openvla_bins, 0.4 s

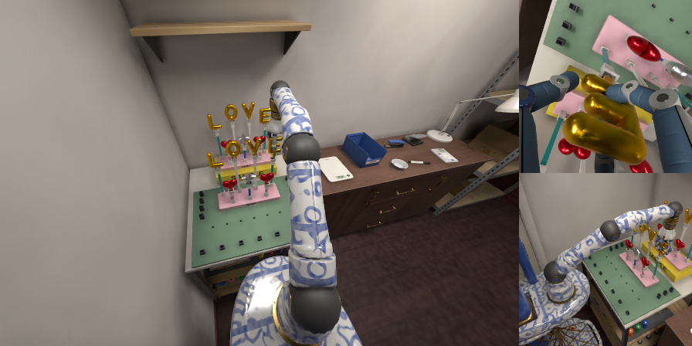R 75 -120 818, -1 74 67, -97 16 -18, 24, tips 0 -39 147, 10 3 141, -10 3 141. Base. Head -14 45. Camera 813, 0 -71 -71

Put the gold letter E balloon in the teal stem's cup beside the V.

124 135 137 132 133 127 17 128 128 128 128 128 128 128 128 128 128 128 128 128 128
